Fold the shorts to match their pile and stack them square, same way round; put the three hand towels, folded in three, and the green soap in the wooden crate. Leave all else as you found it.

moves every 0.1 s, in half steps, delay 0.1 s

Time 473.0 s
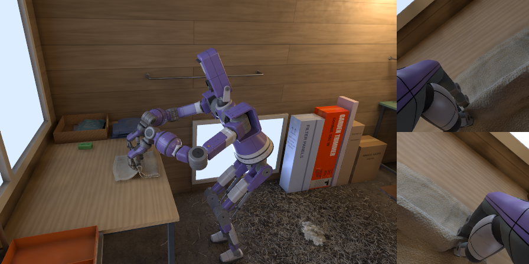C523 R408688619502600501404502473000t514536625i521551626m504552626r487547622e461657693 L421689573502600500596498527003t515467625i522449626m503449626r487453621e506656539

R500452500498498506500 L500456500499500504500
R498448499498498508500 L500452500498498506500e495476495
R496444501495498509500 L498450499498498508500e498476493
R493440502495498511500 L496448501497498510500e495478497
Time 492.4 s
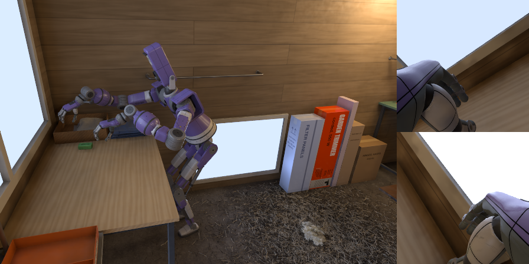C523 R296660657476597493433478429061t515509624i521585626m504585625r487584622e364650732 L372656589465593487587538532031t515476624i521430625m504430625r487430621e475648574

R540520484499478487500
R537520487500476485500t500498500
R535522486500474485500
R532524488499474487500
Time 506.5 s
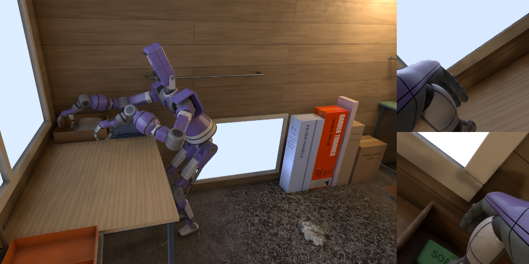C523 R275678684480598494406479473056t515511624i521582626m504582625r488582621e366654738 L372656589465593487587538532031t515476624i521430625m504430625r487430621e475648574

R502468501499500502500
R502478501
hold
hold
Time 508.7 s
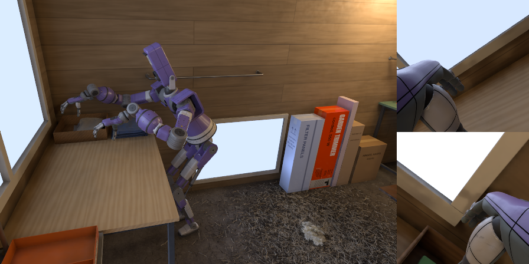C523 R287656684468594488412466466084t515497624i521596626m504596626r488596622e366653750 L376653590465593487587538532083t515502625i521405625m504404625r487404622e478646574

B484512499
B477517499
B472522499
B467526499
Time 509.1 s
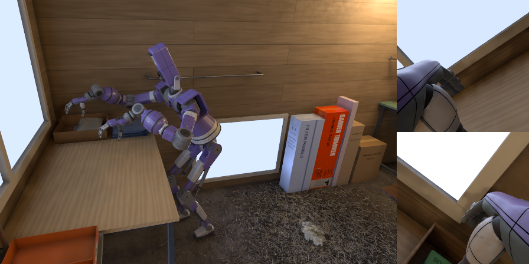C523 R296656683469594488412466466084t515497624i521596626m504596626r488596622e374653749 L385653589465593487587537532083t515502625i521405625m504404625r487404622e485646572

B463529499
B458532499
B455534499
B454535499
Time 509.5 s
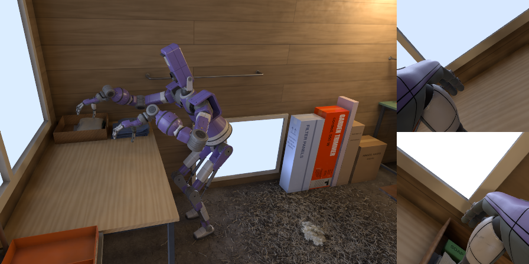C523 R321656679468594488412466467084t515497624i521596626m504596626r488596622e401653745 L410653585465593487587538532083t515502625i521405625m504404625r487404622e511646568

B453536499
B454536498
R500500500 B455535498
B456534499
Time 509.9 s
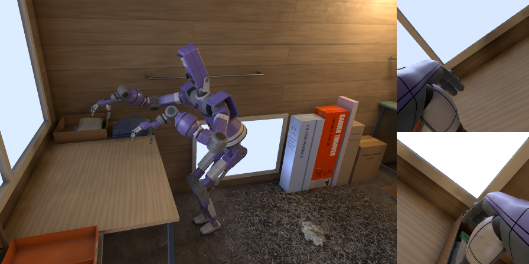C523 R347656676468594488412466467084t515497625i521596626m504596626r488596622e427653741 L435653581465593487587538531083t515502625i521405625m504404625r487404622e537646564

B458532499
B462529499
B467526499
B471522499
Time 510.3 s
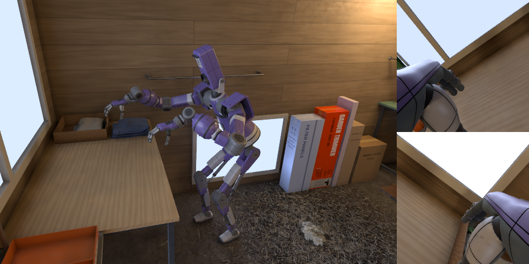C523 R366655673468594488412466467084t515497624i521596626m504596626r488596622e444653738 L454653578464593487587538531083t515502625i521405625m504404625r487404622e553646561

B477518499
B483513500
B489508500
hold
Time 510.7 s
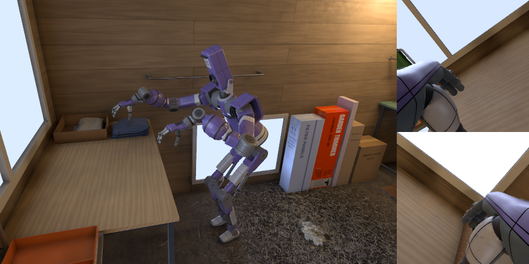C523 R378655671468594489412466468084t515497624i521596626m504596626r488596622e457653736 L466653576464593488587538531083t515502625i521405625m504404625r487404622e566646559

hold
hold
hold
hold
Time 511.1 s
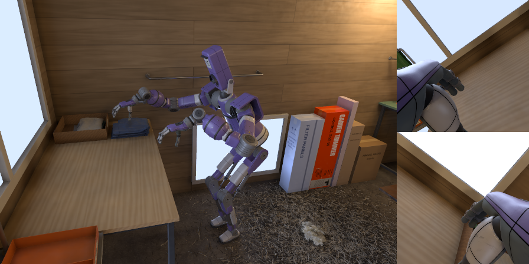C523 R378656672468594489412466468084t515497625i521596626m504596626r488596622e458653736 L465653576465593488587537531083t515502625i521405625m504404625r487404622e567646558

hold
hold
hold
hold
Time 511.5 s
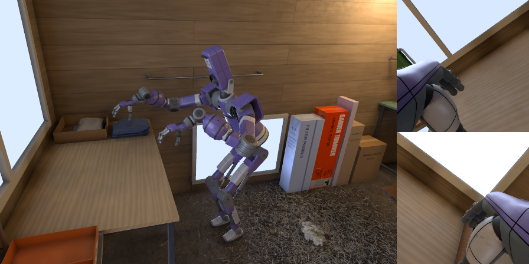C523 R378656672468594488412466468084t515497624i521596626m504596626r488596622e458653736 L466653576465593487587538531083t515502625i521405625m504404625r487404622e567646558

hold
hold
hold
hold
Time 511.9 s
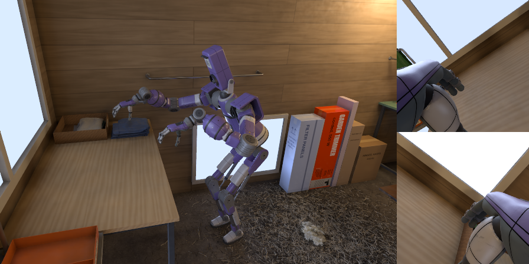C523 R378656672468594488412466468084t515497624i521596626m504596626r488596622e459653736 L466653576465593487587538531083t515502625i521405625m504404625r487404622e567646558

done
